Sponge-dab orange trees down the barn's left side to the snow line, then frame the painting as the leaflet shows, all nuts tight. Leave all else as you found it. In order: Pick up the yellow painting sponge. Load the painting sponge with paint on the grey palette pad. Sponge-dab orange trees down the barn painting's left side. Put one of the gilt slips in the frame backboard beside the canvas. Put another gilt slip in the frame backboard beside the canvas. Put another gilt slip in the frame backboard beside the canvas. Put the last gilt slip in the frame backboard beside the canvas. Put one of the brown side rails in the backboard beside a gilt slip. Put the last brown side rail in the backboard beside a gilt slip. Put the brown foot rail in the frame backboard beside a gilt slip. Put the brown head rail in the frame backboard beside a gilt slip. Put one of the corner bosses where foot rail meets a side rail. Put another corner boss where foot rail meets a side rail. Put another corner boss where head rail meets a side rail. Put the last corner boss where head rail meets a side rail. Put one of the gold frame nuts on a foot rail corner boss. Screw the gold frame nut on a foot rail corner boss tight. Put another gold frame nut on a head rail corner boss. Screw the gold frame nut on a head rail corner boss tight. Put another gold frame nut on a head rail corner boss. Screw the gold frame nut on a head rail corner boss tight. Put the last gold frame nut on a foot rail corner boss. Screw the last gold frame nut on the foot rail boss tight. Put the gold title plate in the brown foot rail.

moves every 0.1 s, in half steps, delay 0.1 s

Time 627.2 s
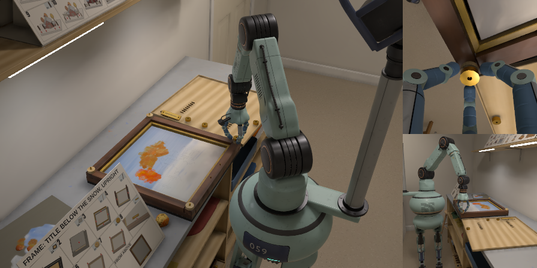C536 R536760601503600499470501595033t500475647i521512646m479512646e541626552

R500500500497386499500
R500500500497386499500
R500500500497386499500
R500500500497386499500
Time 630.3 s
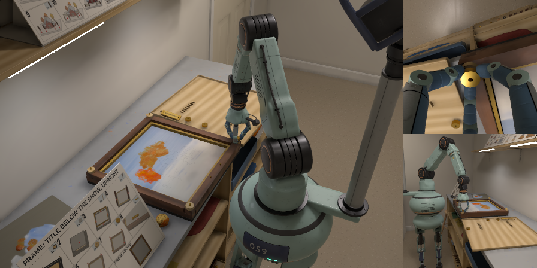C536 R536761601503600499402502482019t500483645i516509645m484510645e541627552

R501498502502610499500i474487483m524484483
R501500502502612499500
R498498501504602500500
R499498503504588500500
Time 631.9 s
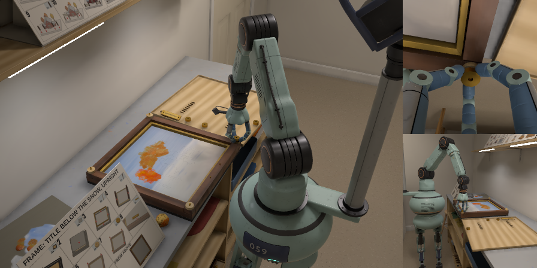C536 R536761600503600499577499563019t500483645i517507645m484507645e541627552

R500498504503578501500
R502498503503578501500
R503498505502578499500
R503498505502578499500i472491484
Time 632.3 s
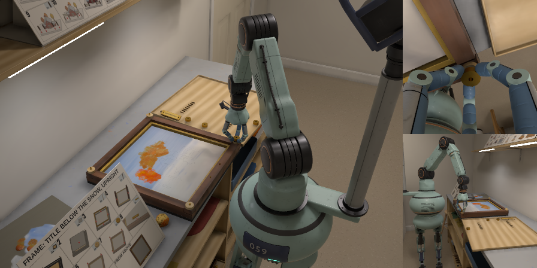C536 R536761600502600499600498509019t500483645i518506645m486508645e541626552

R503498505502564499500
R503498505502542499500t501521489i471495484m521484485
R503498501502530499500t501520489i473497485m522481483
R502498499502526499500t501519490i474499486m522480483
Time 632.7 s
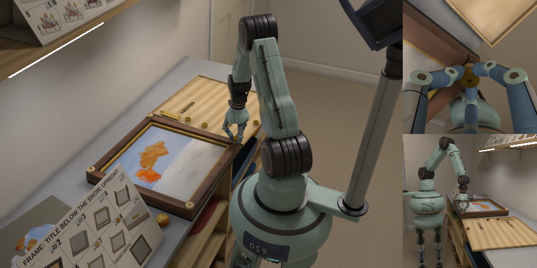C536 R536760601503600499594497465018t500484645i516503644m485512645e541627552

R502500499502526499500t501518490i474500486m521478483
R503500498500526500500i474501487m519477484
R503498498500526500500t501517491i474503487
R502500499502526499500t501518491m518476484
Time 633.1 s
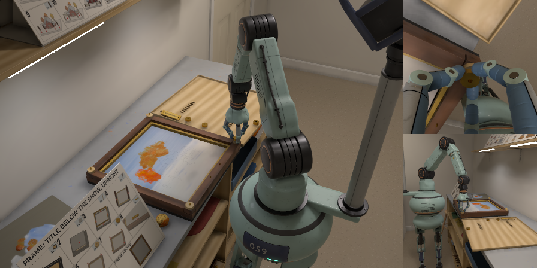C536 R536760601503600499585497448018t500484645i516503644m486513645e541627552

R502500499502526499500t501517491i474504488m518475484
R502498499500526500500t501517491i473505488m517474484
R502500499500526500500t501517491i473506488m516473484
R500500500500490500500t501517491
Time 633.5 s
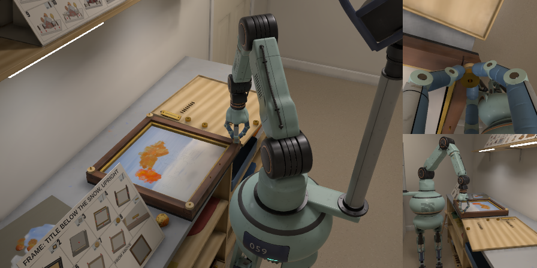C536 R536760601503600499574497433018t500484645i515504644m485513646e541627552

Rt501517491i473506488m516472484
Rt501517491m517473483
hold
hold
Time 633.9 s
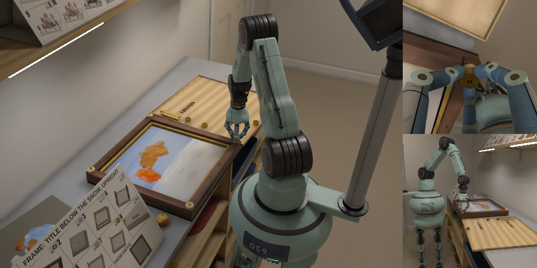C536 R536760602503600499580497440019t500484645i514507644m481510646e541627552

Rt500509496i487500494m512489493
Rt500499500i500499500m501500500
Rt500498500i502501500m499501500
Rt500496500i503502500m497501500
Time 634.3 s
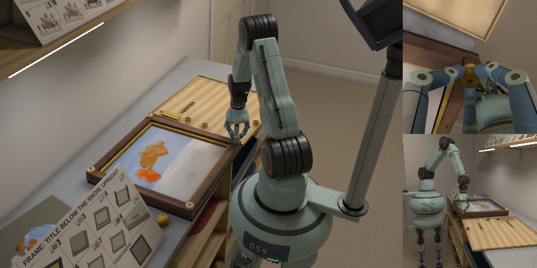C536 R536760601503600499580497440022t500482645i516506645m481511647e541627552

Rt500493500i505505500m495502500
Rt500493501i506506501m495503500
Rm498502500
hold
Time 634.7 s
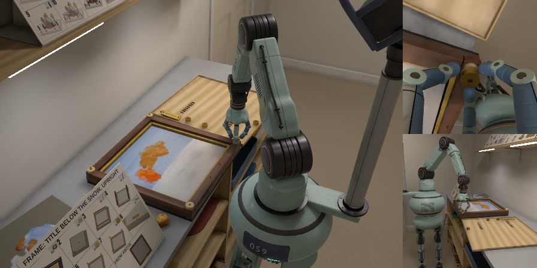C536 R536760601503600499580497440036t500475646i522512646m476513646e541627552

Rt500499500i501501501m501500500
hold
R501486502500498500500
R502458503500496500500
R510450517500476500500
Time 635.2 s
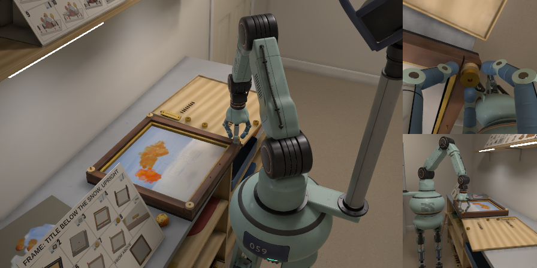C536 R536759601503600499580497440037t500474646i523513647m477513646e541626552

R522462543498444501500
R531480563498422501500
R535492570498414501500
R535498570498412501500
